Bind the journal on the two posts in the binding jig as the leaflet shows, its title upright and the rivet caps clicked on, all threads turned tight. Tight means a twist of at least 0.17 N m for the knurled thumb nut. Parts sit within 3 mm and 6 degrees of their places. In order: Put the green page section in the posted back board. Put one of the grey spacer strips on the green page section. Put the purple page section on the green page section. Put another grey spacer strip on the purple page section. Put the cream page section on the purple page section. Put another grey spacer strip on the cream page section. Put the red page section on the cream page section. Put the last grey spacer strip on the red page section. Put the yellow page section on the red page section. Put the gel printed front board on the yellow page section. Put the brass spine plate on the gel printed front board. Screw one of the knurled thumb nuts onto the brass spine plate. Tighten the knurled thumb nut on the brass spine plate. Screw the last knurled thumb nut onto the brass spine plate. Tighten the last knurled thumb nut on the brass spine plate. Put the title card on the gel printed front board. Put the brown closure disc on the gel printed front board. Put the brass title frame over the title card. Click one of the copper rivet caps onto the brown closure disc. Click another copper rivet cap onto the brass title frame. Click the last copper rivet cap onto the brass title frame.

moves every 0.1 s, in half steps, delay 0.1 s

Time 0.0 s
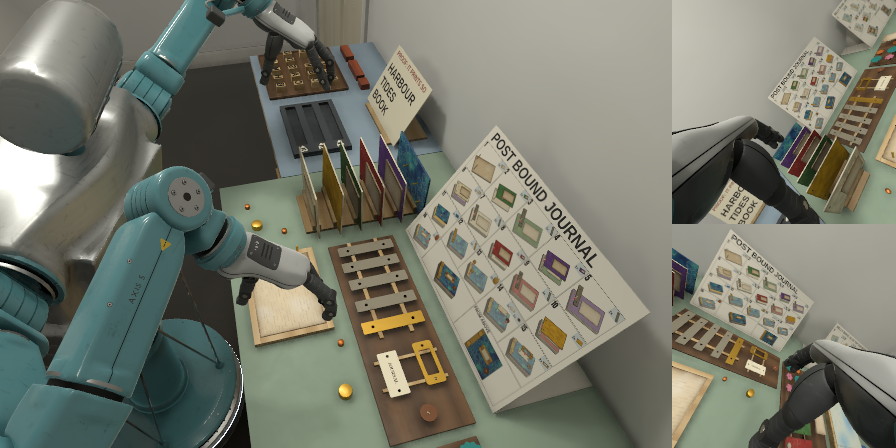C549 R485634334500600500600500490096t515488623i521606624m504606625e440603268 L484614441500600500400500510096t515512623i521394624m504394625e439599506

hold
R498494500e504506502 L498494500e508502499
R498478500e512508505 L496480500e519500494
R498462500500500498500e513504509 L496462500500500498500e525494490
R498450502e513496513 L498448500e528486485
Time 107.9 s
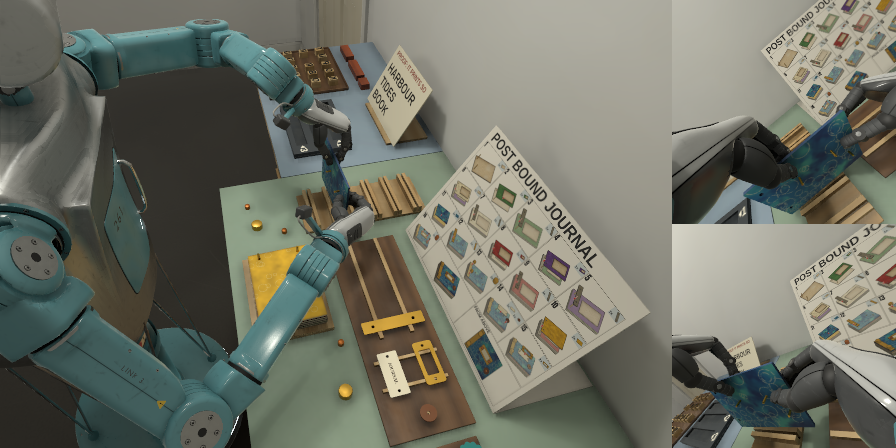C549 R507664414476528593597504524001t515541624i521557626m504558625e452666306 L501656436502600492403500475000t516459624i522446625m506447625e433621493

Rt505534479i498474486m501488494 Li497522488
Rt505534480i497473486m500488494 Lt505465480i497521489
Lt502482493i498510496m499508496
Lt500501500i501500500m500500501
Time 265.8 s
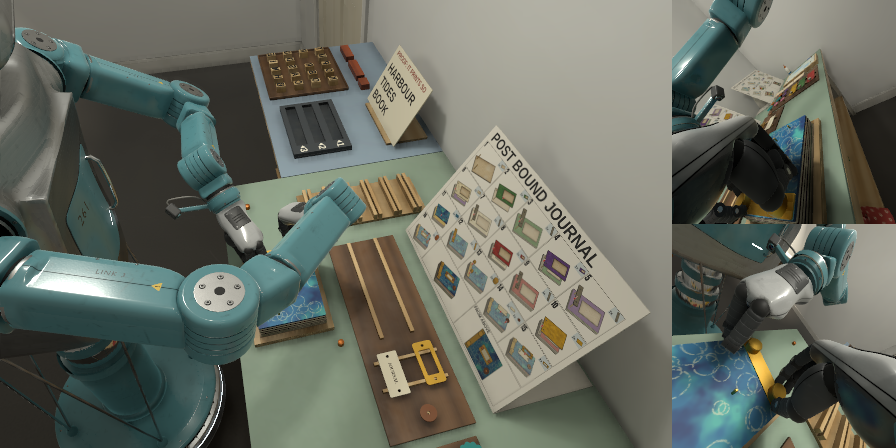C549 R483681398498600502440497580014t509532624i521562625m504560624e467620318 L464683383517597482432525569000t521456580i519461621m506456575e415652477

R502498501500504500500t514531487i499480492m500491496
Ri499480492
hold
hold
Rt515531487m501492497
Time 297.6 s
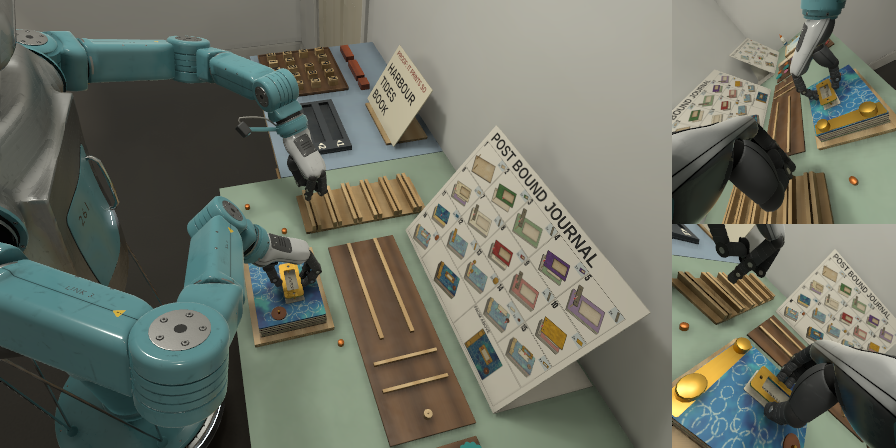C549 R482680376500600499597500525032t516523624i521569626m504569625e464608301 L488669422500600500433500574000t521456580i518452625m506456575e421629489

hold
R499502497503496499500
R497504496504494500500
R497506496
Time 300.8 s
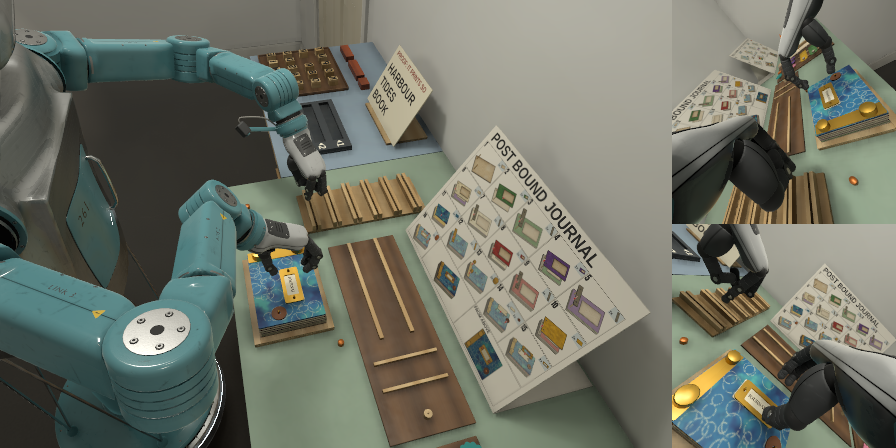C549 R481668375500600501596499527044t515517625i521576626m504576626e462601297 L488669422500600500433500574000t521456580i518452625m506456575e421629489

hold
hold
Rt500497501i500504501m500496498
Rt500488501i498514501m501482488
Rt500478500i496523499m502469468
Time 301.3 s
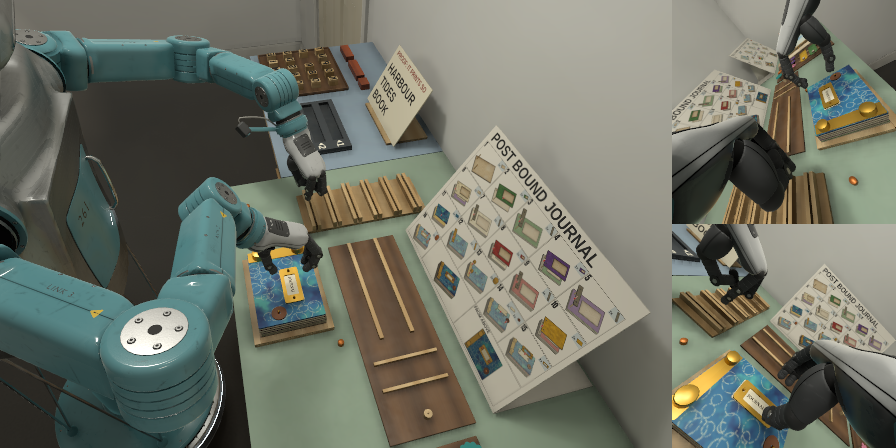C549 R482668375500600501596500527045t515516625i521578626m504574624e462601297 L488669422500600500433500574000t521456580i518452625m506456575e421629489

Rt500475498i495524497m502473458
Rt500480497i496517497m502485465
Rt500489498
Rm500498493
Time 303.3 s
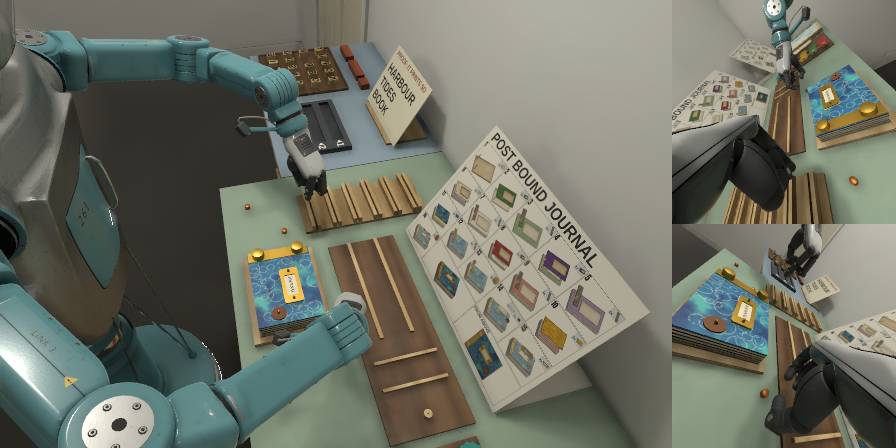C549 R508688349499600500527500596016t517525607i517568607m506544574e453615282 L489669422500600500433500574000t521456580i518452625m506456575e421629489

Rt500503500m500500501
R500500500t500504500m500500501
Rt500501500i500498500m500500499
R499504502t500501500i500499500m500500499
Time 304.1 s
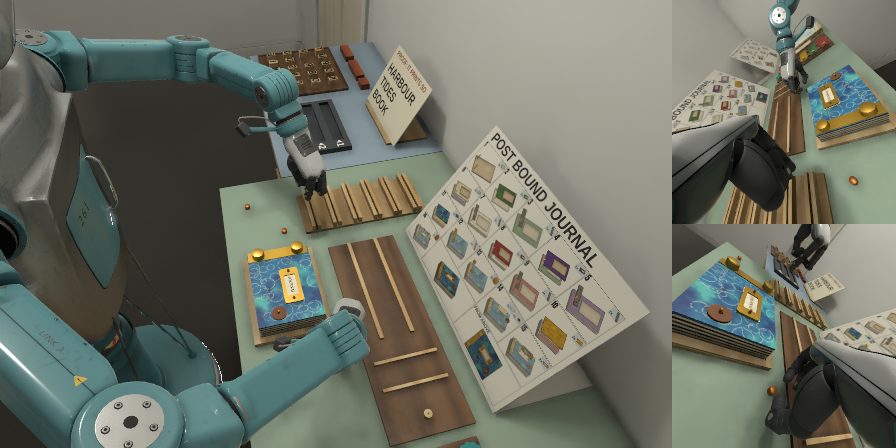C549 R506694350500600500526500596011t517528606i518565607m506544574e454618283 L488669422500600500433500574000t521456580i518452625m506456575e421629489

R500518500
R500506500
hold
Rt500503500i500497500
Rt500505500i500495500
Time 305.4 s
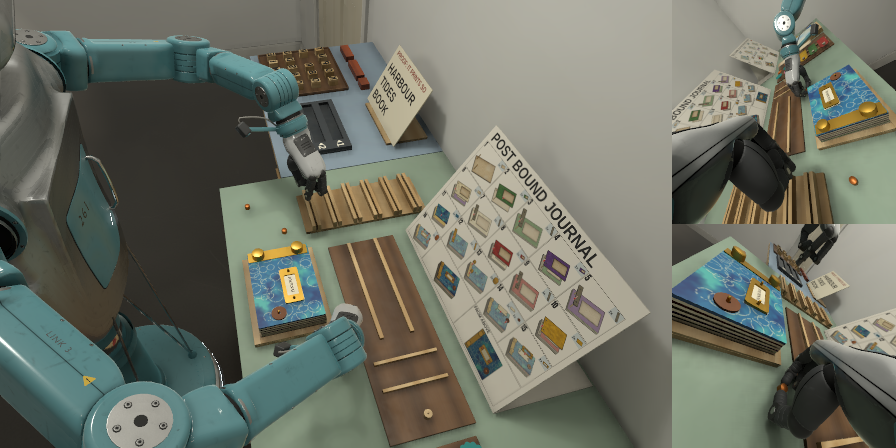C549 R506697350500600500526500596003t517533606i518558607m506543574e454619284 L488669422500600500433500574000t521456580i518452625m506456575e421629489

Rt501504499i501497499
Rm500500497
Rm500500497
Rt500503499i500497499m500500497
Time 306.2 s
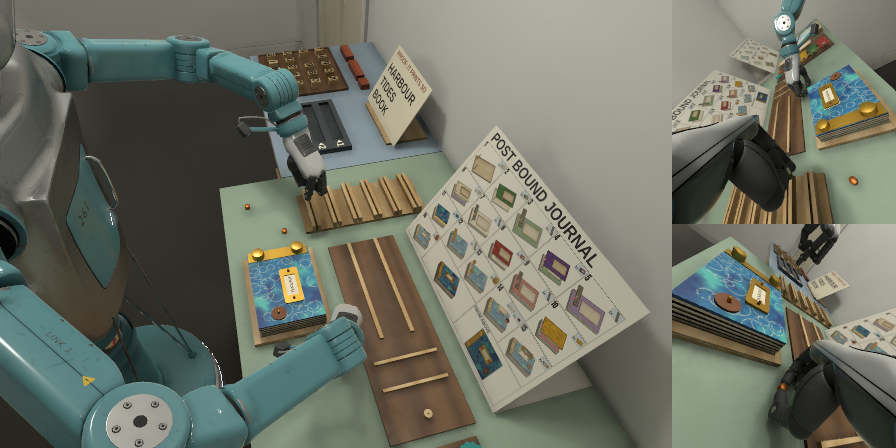C549 R506695350500600500526500596001t518534606i518557608m507544567e454618283 L488669422500600500433500574000t521456580i518452625m506456575e421629489

R500408500e490452480
R495382502500506500500m500501498e487440476
R473396509500524500500
R450432516500544500500
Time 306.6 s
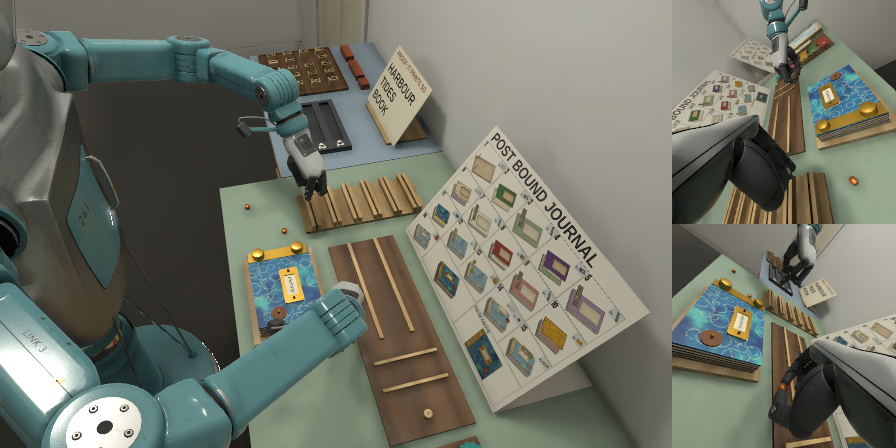C549 R504675351500600499533500594002t518534606i518557608m507544565e450607278 L488669422500600500433500574000t521456580i518452625m506456575e421629489

R439472520500552500500
R437502521501554503500e479502479
R439518522501554503500e488524488
R433522523502558501500e496542498
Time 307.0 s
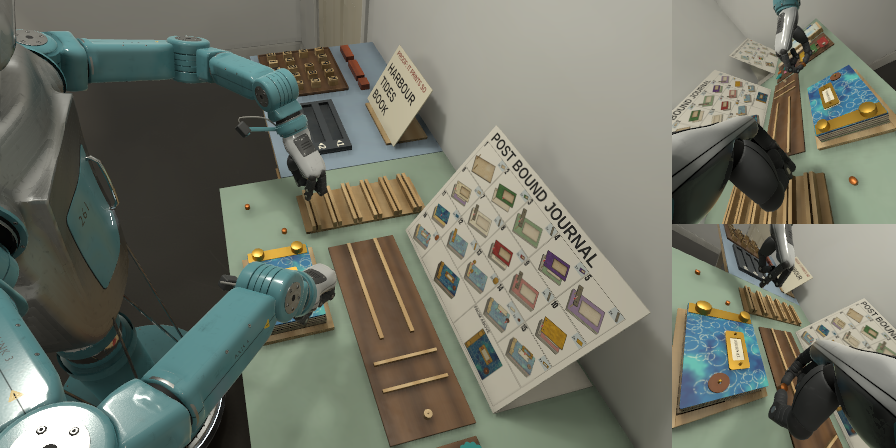C549 R491673355500600499566501575002t518534606i518557608m507545564e446606273 L488669422500600500433500574000t521456580i518452625m506456575e421629489

R425524526500568500500e511552514
R436528523501562498500e521546526
R462536515504540497500e519534525
R483536507503518499500
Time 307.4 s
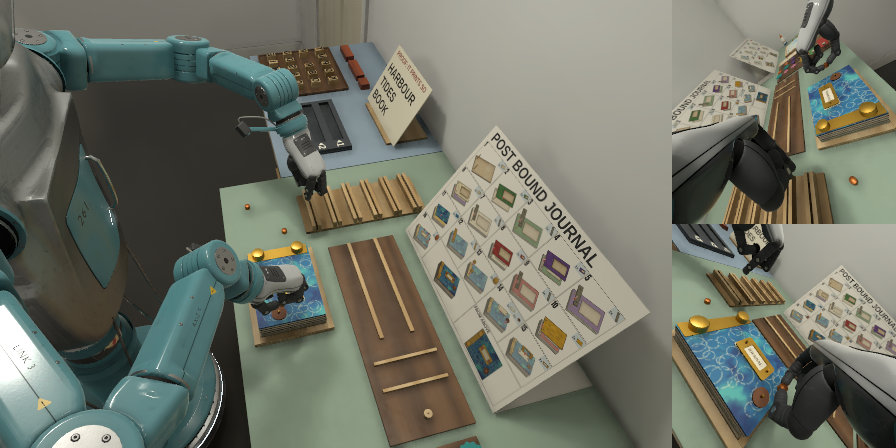C549 R478679359500600500590500544002t518534606i518557608m507545564e449615276 L488669422500600500433500574000t521456580i518452625m506456575e420629489

hold
R500504500
hold
hold
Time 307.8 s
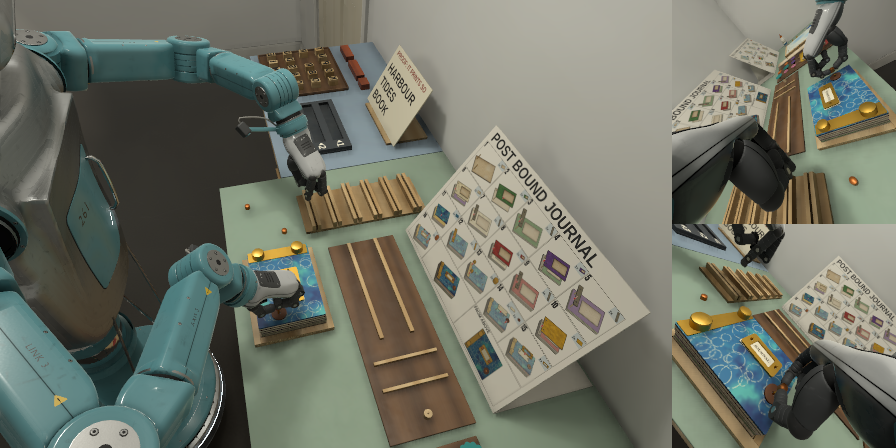C549 R477681360500600501591499542002t518534606i518557608m507545564e449617277 L488669422500600500433500574000t521456580i518452625m506456575e421629489

R500508500
R500514500
R498512499
hold
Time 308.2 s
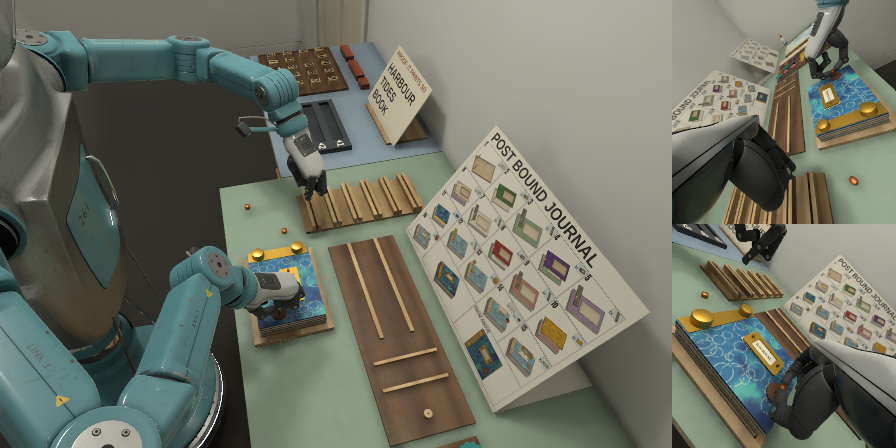C549 R477683359500600501591500542002t518534606i518557608m507545564e449618277 L488669422500600500433500574000t521456580i518452625m506456575e421629489

R500500500
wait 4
R499502502
R499506502
R500508500
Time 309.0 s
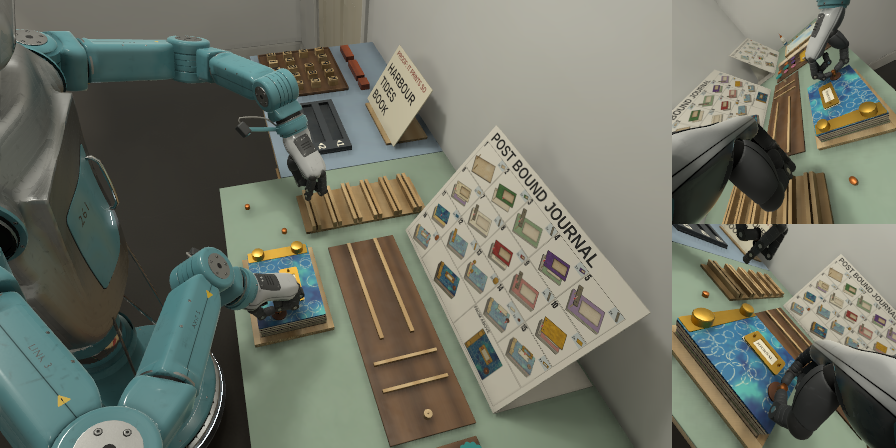C549 R477684360500600501591500542002t518534606i518557608m507545564e449618278 L488669422500600500433500574000t521456580i518452625m506456575e421629489

hold
hold
hold
hold
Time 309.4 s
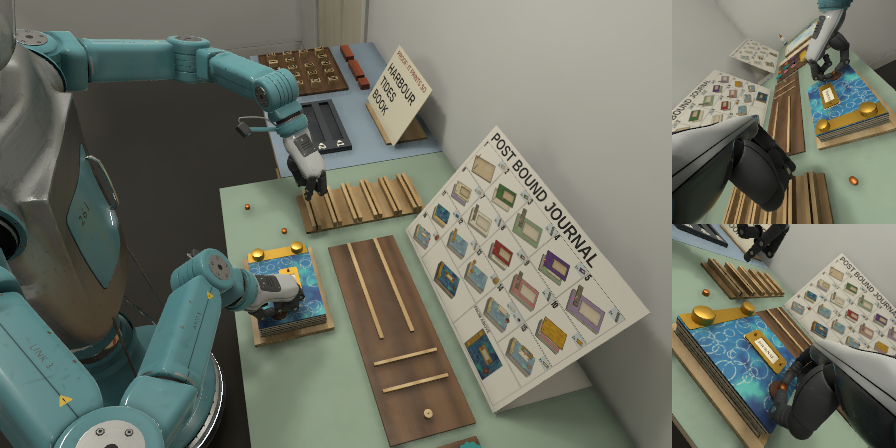C549 R477684360500600501591500542002t518534606i518557608m507545564e449618278 L488669422500600500433500574000t521456580i518452625m506456575e421629489

R500504500
R500506500
R500506500t500501500i500499500
Rt500499500i500501500
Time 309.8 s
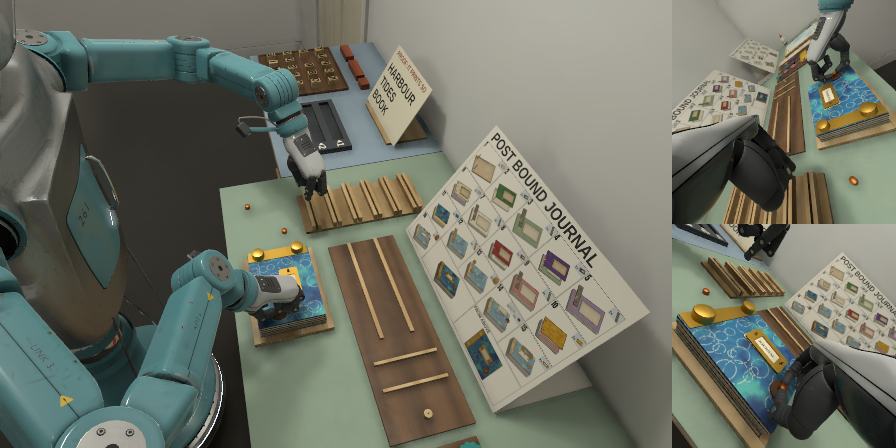C549 R477685360500600501591500542002t518534606i518557608m507545564e449619278 L488669422500600500433500574000t521456580i518452625m506456575e421629489

Rt500498500i500502500
Rt500497500
Rt500497500i500503500
Rt500497500i499504500m500500501
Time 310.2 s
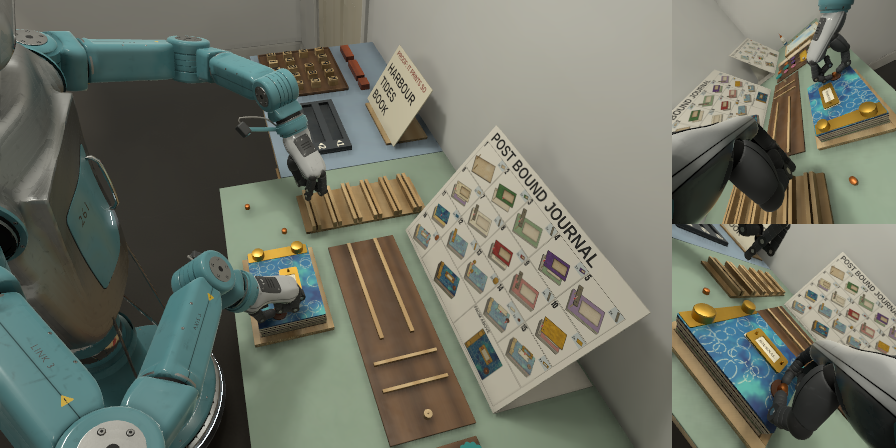C549 R477685360500600501591500542007t518531606i518560608m507545564e449619278 L488669422500600500433500574000t521456580i518452625m506456575e421629489

Rt500499500m500499505
Rm500499507
Ri500501500m500499507
Rm500500505
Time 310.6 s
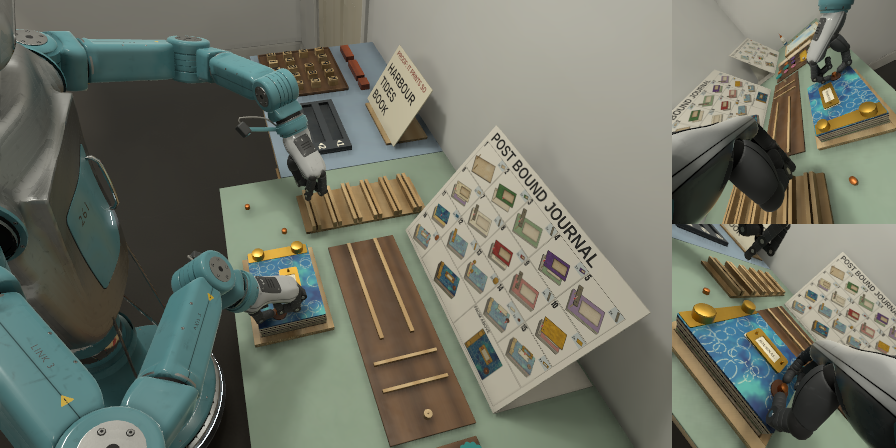C549 R477685360500600501591500542008t518530606i518563608m507543571e449619278 L488669422500600500433500574000t521456580i518452625m506456575e421629489

Rm500500502
Rm500500502
R500498500
R500488500
R500478500t500503500i500497500
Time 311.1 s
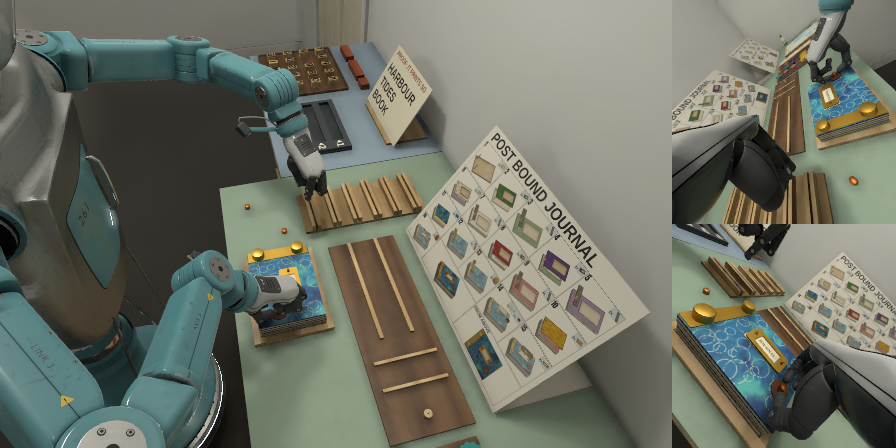C549 R477685360500600501591500542008t518530606i518563608m507543574e449618278 L488669422500600500433500574000t521456580i518452625m506456575e421629489

R502482501t500505500i501495500
R504490500
Ri501495500
Rt500502500i500495500
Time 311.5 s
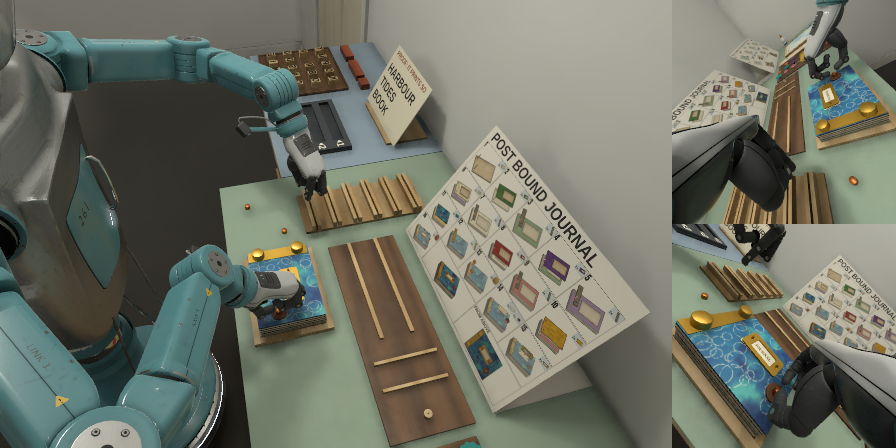C549 R478682360500600501591500542001t518535606i519559608m507543574e449617277 L488669422500600500433500574000t521456580i518452625m506456575e421629489

Ri500495500
Rt500502500i500495500
Rt500502500i501495499
R500502500t500503500
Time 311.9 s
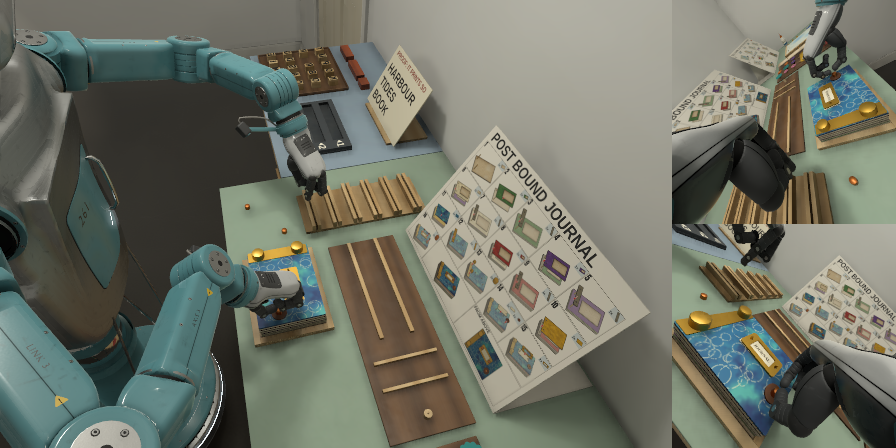C549 R478682360500600501591500542000t518536606i519553608m507543574e449617277 L488669422500600500433500574000t521456580i518452625m506456575e421629489

R500506500t500503500
R500510500t500504500
R500512500t500505500
R500514500
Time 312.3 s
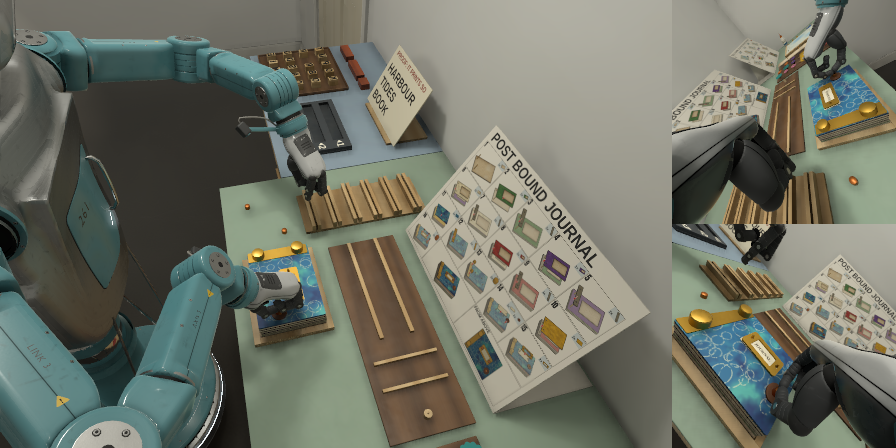C549 R478683360501600501591499542000t517540606i519551608m507543574e449618277 L488669422500600500433500574000t521456580i518452625m506456575e421629489

R500518500t500500499
R501520498t501502498i501496498m500500498
Rt501504498i501494498m500500497
Rm500500497
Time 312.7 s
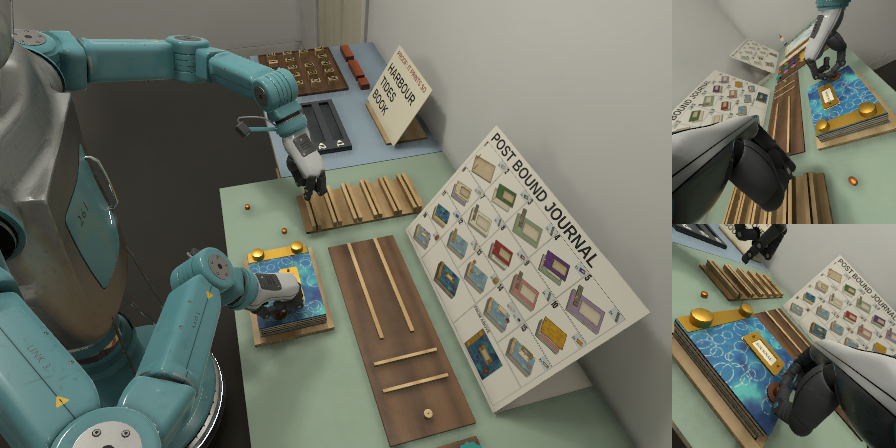C549 R478684360501600501591499542000t518539604i520551606m507543572e449618277 L488669422500600500433500574000t521456580i518452625m506456575e421629489

R498516499m500500497
Rm500500497
R498504499i500496499 L508498511
R497460501t501501500i500501500m499500500 L529492551
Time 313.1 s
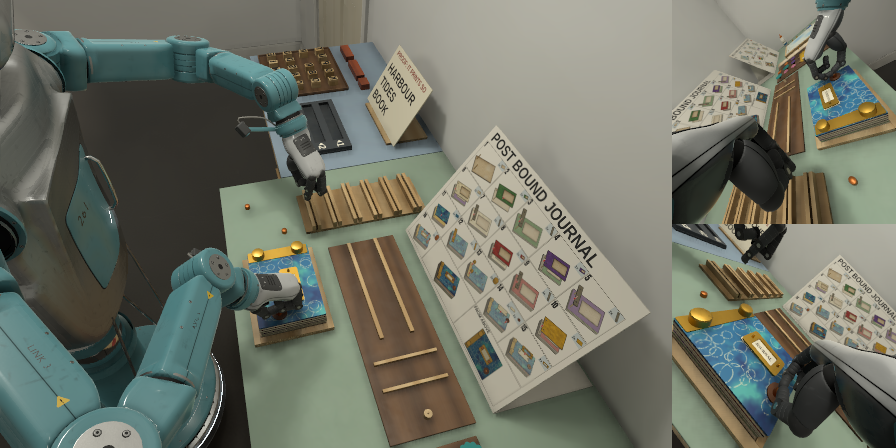C549 R478683360501600501591499542000t518539605i520550606m507543569e449618277 L488669422500600500433500574000t521456580i518452625m506456575e421629489

R496418513t500494501i499510501m500500504e510462507 L544488583500498500500
R482418551t500489502i498515501m500500505e538466545 L532488562
R468452589e565484587 L511496523
R462484612m500500502e575502620 L504500502
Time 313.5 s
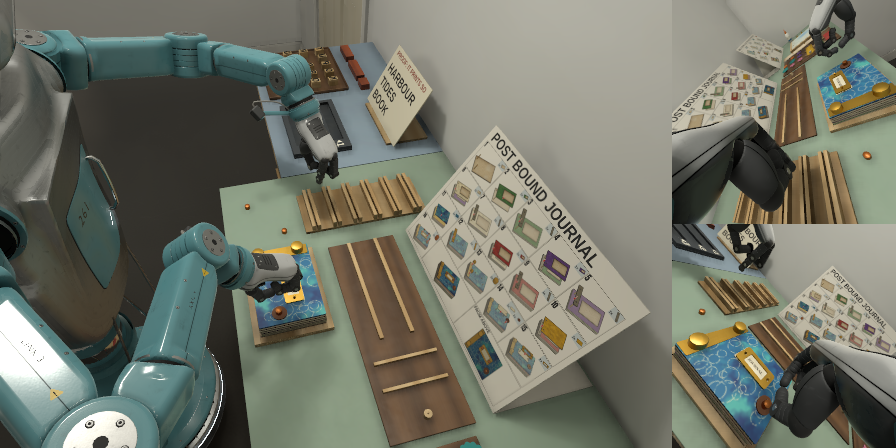C549 R475670367500600501591499542005t518532606i519561608m506543573e456613286 L494667434500600500432500574000t521456580i518452625m506456575e420627491

R461500619t500498500e568512637
R457508621t500499499e553518643 L500500500
R457508621500500500500
R457508621
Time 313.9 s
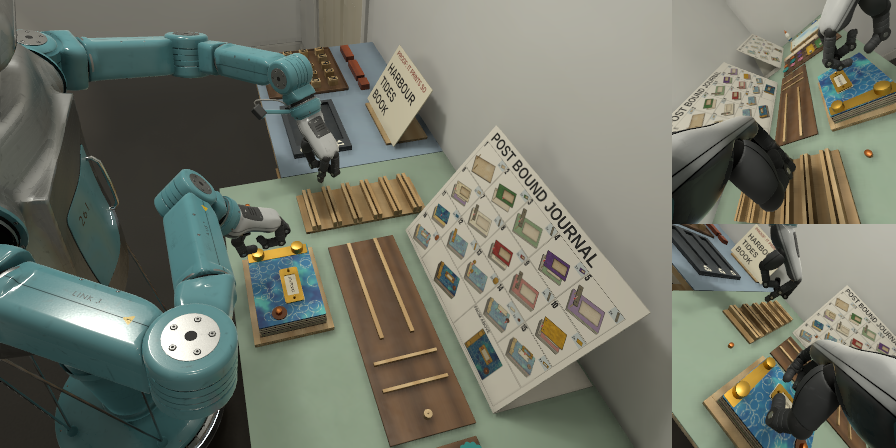C549 R465670395500600500591500541011t517528607i518565608m506543574e468616315 L495667434500600500432500573000t521456580i518452625m506456575e420627491

R457508621500500500500e506516640
R457508621e492512636
R458510620e480512630
R460520616e467522620
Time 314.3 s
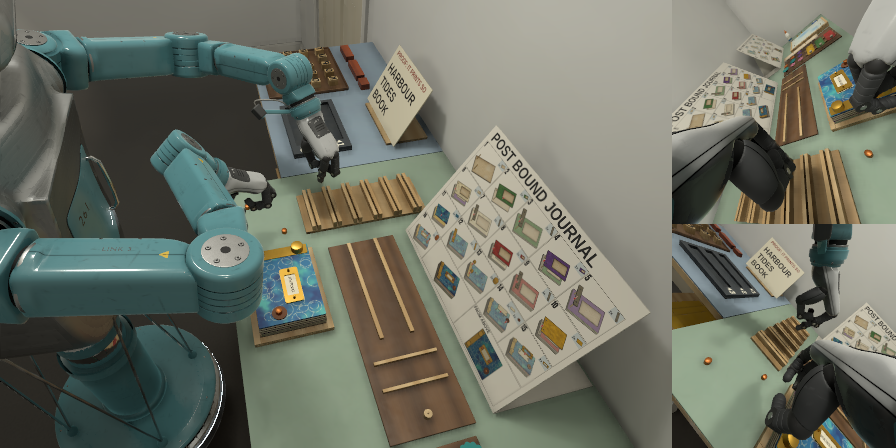C549 R457672417500600500591500541011t517528606i518565608m506543574e466619344 L495667434500600500432500573000t521456580i518452625m506456575e420627491

R463536604e455558598
R476572568e451602552
R490596531e453616511
R499570506e470576492
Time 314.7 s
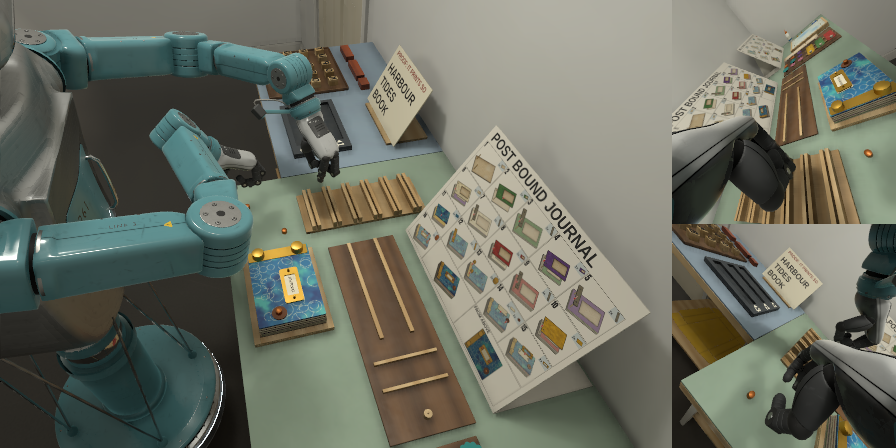C549 R451683435499600499591501541011t517528606i518565608m506543574e456636358 L495667435500600500432500573000t521456580i518452625m506456575e420627491

R501528498e490530493
hold
hold
hold
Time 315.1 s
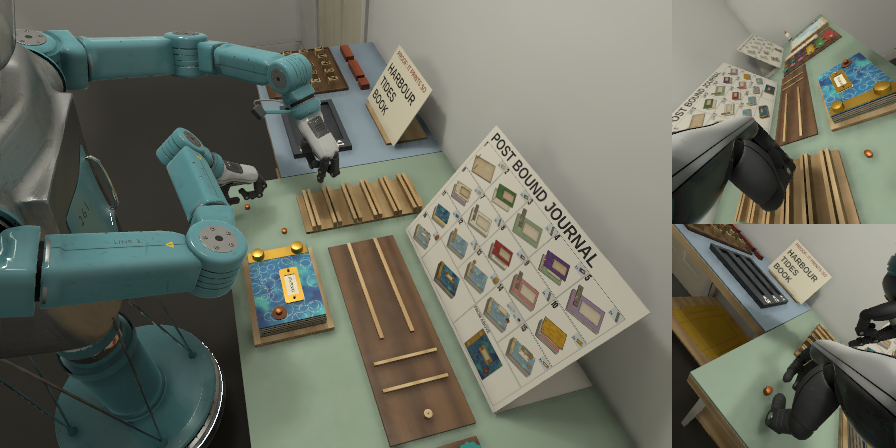C549 R451689436500600500591500541011t517528606i518565608m506543574e455640357 L495667434500600500432500573000t521456580i518452625m506456575e420627491

R500504500
R502520505e488520501
R504536511e477536502
R503540508
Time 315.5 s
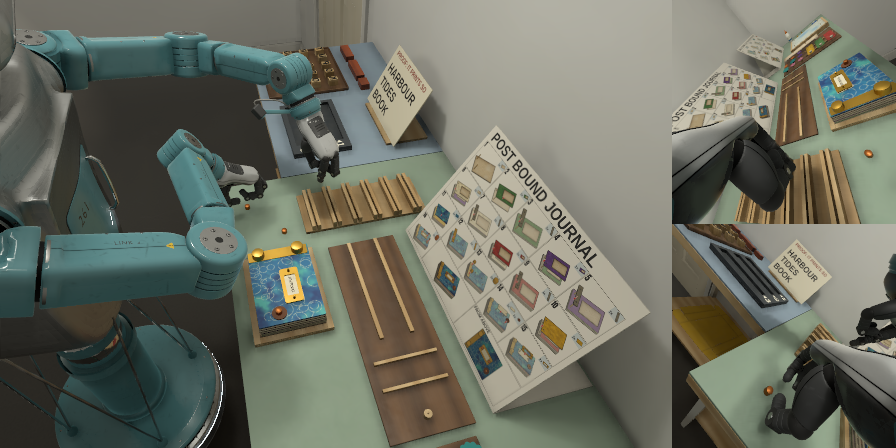C549 R451691436500600500591500541011t517528606i518565608m506543574e453643357 L495667434500600500432500573000t521456580i518452625m506456575e420627491

R500534504
R499522502
R500508500
Ri499501500
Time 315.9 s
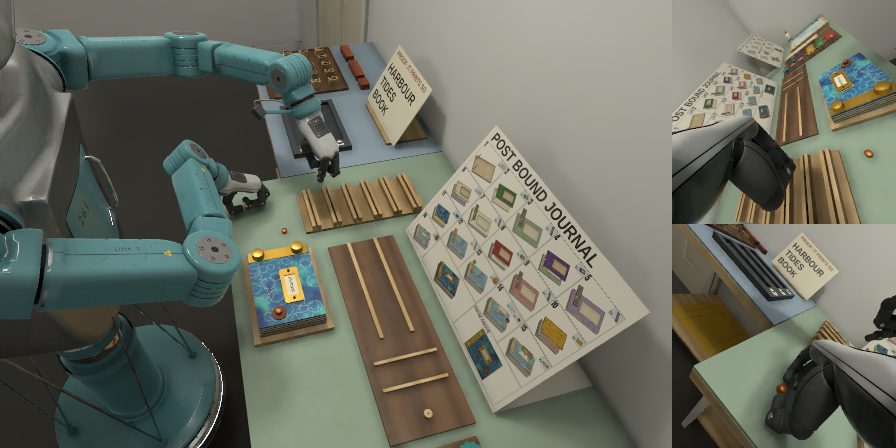C549 R451697437500600500591500541011t517528606i518565608m506543574e451646357 L495667434500600500432500573000t521456580i518452625m506456575e420627491

Rt500503500i500498500
Rt500505500i500495500
hold
Ri500496501
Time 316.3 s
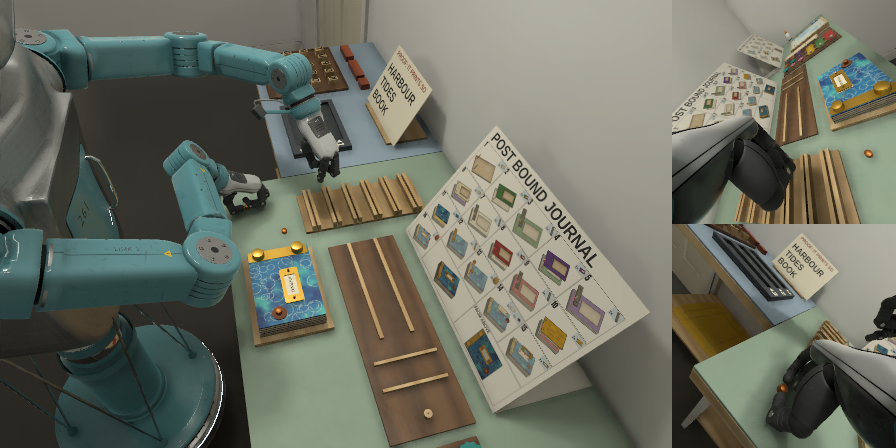C549 R451697437500600500591500541005t518532606i518561607m506543574e451646357 L495667434500600500432500573000t521456580i518452625m506456575e420627491

Rt500502500i500496500
Ri500496500
Rt500502500i500495500
Rt500499500i500499500
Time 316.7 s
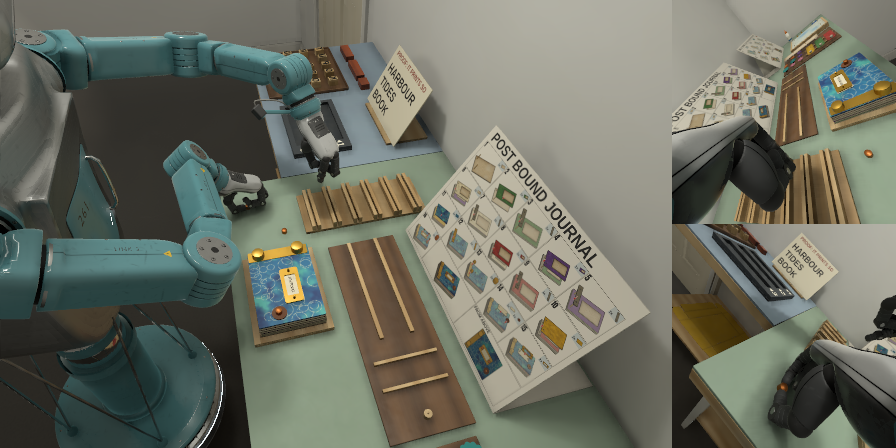C549 R451697437500600500591500541002t517534607i518558608m506543574e451646357 L495667434500600500432500573000t521456580i518452625m506456575e420627491

Rt500501499i500498499m500500498
Rt500502498m500500497
Rt501504498i501497499m500500497
Rm500500497
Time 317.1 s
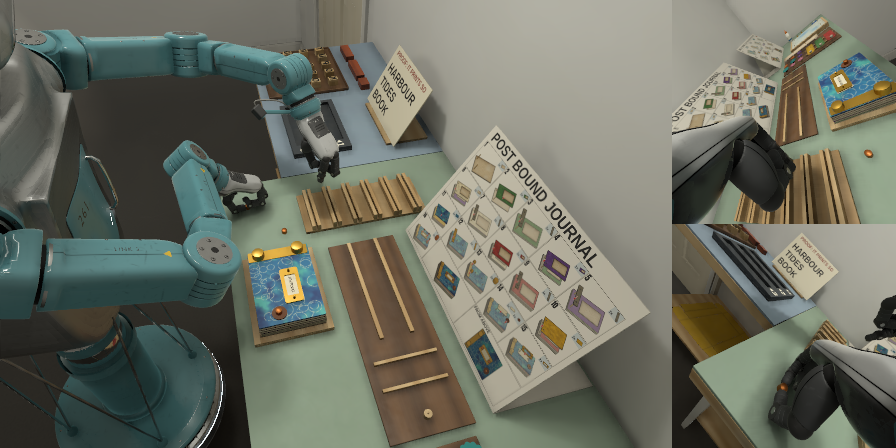C549 R451697437500600500591500541001t517534606i518558607m507543571e451646357 L495667434500600500432500573000t521456580i518452625m506456575e420627491

Rm500500497
Ri500497499m500500497
Rm500500497
R500498500m500500497
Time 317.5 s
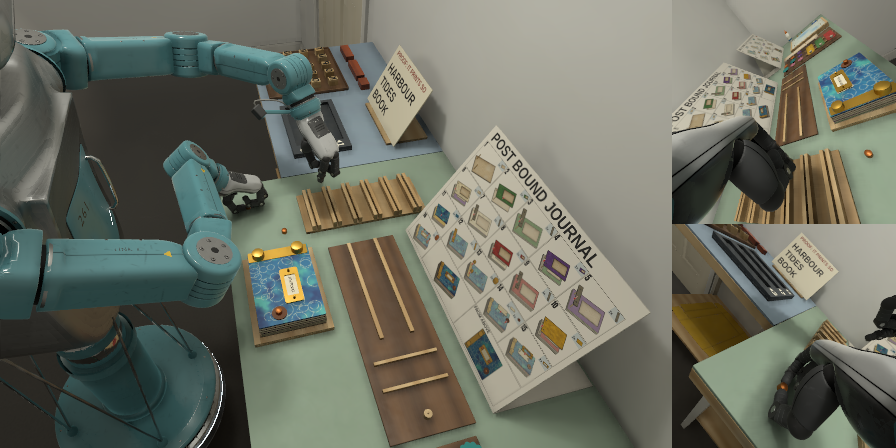C549 R451697437500600500591500541001t518534606i519557607m507543568e451646357 L495667434500600500432500573000t521456580i518452625m506456575e420627491

R500482500
R500458500
R500420500m500501498
R502388496e531438510
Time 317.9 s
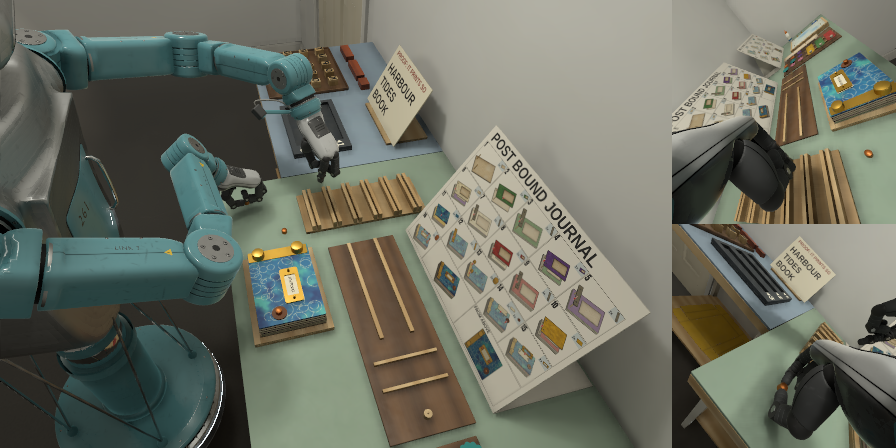C549 R451688437500600500591500541001t518534606i518558607m507544565e453643357 L495667434500600500432500573000t521456580i518452625m506456575e420627491

R510386478e546408496
R523406451e550412466
R540450417e543452423
R549490393e536486388
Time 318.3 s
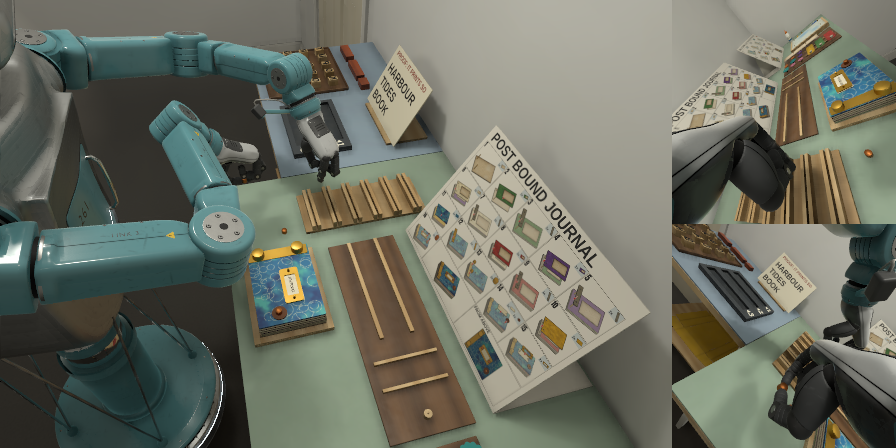C549 R457669425500600501591499542002t518534606i518558607m507544564e463628350 L495667435500600500432500573000t521456580i518452625m506456575e420627491

R555512380e526500371
R556514378e514500365
R555514380e500498362
R554514382e483502363
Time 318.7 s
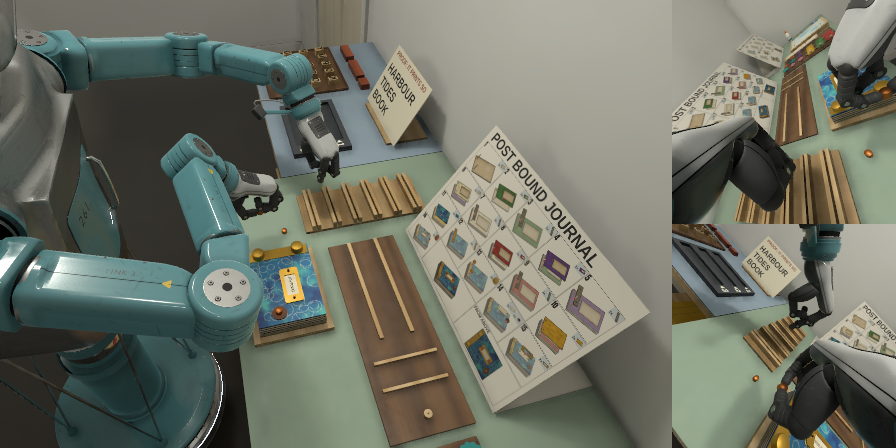C549 R468672403500600501591499542002t518534606i518558607m507544564e466628321 L495667434500600500432500573000t521456580i518452625m506456575e420627491

R554514382
R555514380
R554514382
R550518391
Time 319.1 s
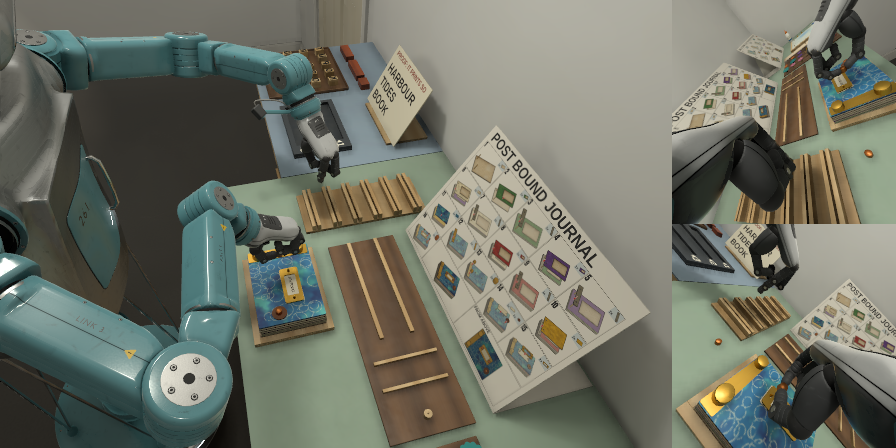C549 R479675378500600500591500542002t518534606i518558607m507544564e458626293 L495667434500600500432500573000t521456580i518452625m506456575e420627491

R533528427
R517538464
R505528489e494502495
hold
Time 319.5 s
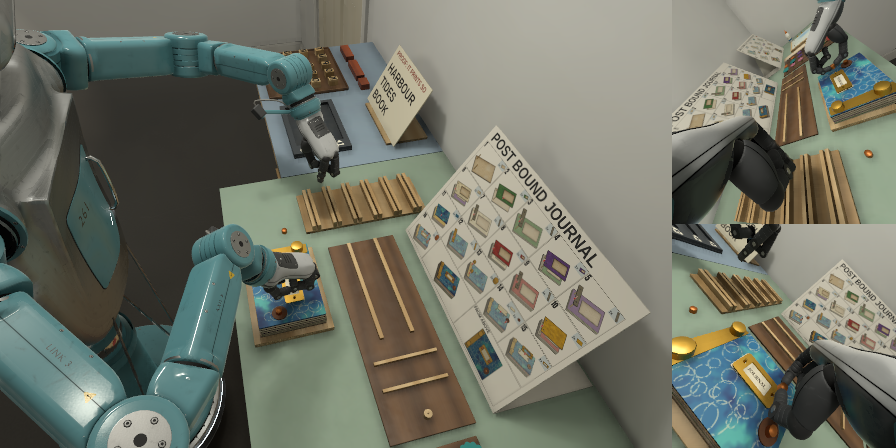C549 R484681367500600500591500542002t518534606i518558607m507544564e452626284 L495667435500600500432500573000t521456580i518452625m506456575e420627491

hold
hold
R500508500
R499514502
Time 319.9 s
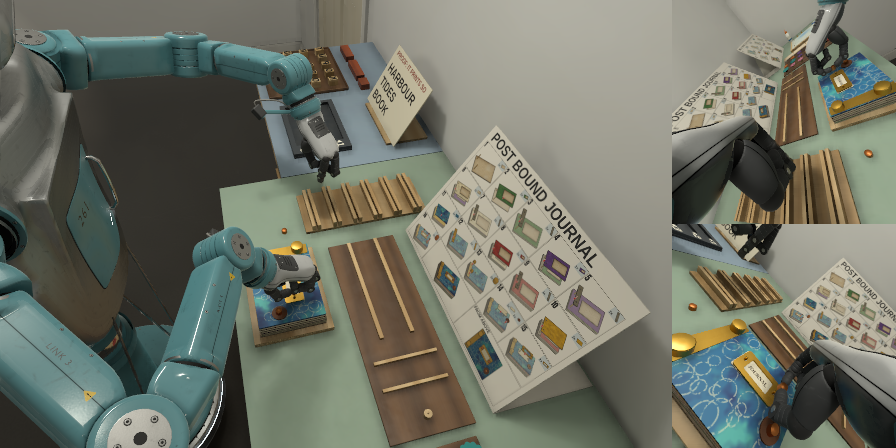C549 R484681367500600500591500541002t518534606i518558607m507544564e452626284 L495667434500600500432500573000t521456580i518452625m506456575e420627491

R499512502
hold
hold
Rt500502500i501496498
hold
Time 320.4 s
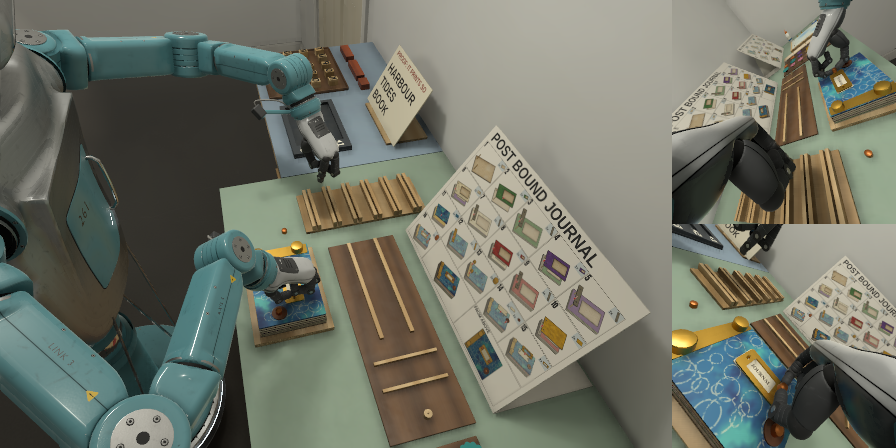C549 R484683368500600500591500541002t518534606i518557607m507544564e452627284 L495667434500600500432500573000t521456580i518452625m506456575e420627491

R501502498
R501504498
R501506498
R500506500
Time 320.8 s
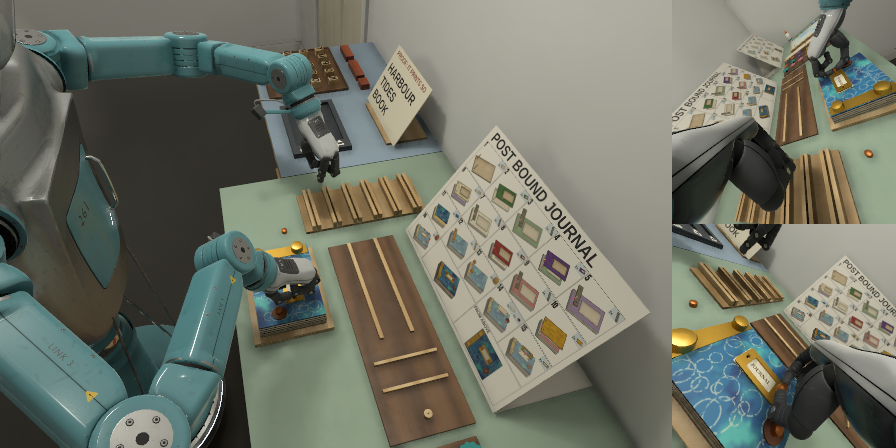C549 R484683367500600500591500541002t518534606i519557607m507544564e452627284 L495667434500600500432500573000t521456580i518452625m506456575e420627491

R498506499
hold
R500500500
hold
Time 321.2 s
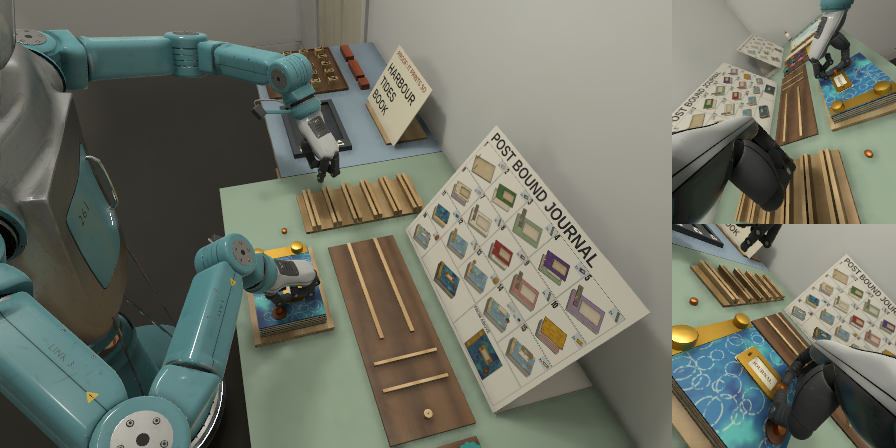C549 R484684367500600500591500541002t518534606i519557607m507544564e452628284 L495667434500600500432500573000t521456580i518452625m506456575e420627491

hold
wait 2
R500498500
hold
hold
